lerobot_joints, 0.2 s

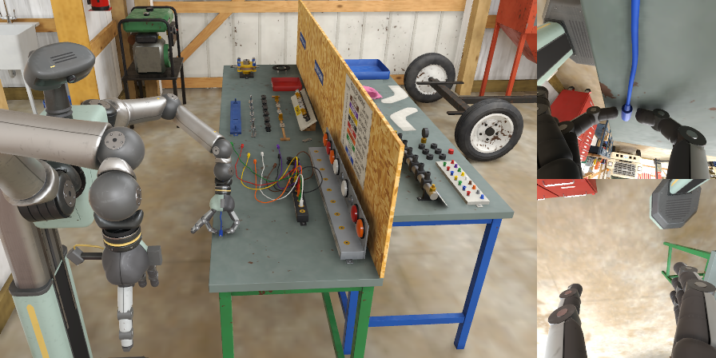R joints 6 143 -18 94 -77 52 -2, 340 -592 435, 0 0 -100, 0 100 0, 126, tips 0 -75 145, 23 74 147, 0 74 147, -23 74 147. L joints 71 60 -97 102 -54 11 -49, 450 219 4, -7 -48 -88, 100 1 -9, 22, tips 0 21 128, 23 -102 129, 0 -19 131, -23 -101 131. Torso joints 822. Base. Camera 537 -1236 1057, 5 87 -49, 100 -6 0
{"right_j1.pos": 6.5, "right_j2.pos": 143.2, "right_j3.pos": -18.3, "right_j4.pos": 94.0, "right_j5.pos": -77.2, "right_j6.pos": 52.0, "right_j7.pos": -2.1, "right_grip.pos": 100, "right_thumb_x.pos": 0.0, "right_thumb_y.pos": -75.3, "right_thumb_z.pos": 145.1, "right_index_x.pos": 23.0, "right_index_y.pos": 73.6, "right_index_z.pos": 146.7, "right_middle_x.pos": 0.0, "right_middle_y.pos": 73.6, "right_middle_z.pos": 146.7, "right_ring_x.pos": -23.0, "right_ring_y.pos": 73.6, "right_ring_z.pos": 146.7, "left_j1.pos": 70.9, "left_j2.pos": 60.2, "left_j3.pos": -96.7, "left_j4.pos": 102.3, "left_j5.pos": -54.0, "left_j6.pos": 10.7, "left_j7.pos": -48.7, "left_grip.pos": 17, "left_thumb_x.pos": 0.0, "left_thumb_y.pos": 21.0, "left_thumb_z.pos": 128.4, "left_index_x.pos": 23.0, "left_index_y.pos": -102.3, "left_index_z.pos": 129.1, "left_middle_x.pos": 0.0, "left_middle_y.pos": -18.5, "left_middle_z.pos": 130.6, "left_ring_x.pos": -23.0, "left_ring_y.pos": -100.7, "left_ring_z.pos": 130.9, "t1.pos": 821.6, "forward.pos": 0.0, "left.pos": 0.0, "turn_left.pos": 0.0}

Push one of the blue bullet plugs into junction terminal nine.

{"right_j1.pos": 6.5, "right_j2.pos": 143.2, "right_j3.pos": -18.3, "right_j4.pos": 94.0, "right_j5.pos": -77.3, "right_j6.pos": 52.1, "right_j7.pos": -2.1, "right_grip.pos": 100, "right_thumb_x.pos": 0.0, "right_thumb_y.pos": -75.3, "right_thumb_z.pos": 145.1, "right_index_x.pos": 23.0, "right_index_y.pos": 73.6, "right_index_z.pos": 146.8, "right_middle_x.pos": 0.0, "right_middle_y.pos": 73.6, "right_middle_z.pos": 146.8, "right_ring_x.pos": -23.0, "right_ring_y.pos": 73.6, "right_ring_z.pos": 146.8, "left_j1.pos": 70.6, "left_j2.pos": 60.1, "left_j3.pos": -96.8, "left_j4.pos": 102.3, "left_j5.pos": -53.9, "left_j6.pos": 10.7, "left_j7.pos": -48.5, "left_grip.pos": 11, "left_thumb_x.pos": 0.0, "left_thumb_y.pos": 17.0, "left_thumb_z.pos": 128.4, "left_index_x.pos": 23.0, "left_index_y.pos": -101.5, "left_index_z.pos": 129.8, "left_middle_x.pos": 0.0, "left_middle_y.pos": -13.5, "left_middle_z.pos": 130.6, "left_ring_x.pos": -23.0, "left_ring_y.pos": -103.3, "left_ring_z.pos": 128.4, "t1.pos": 821.4, "forward.pos": -0.1, "left.pos": 0.0, "turn_left.pos": 0.0}
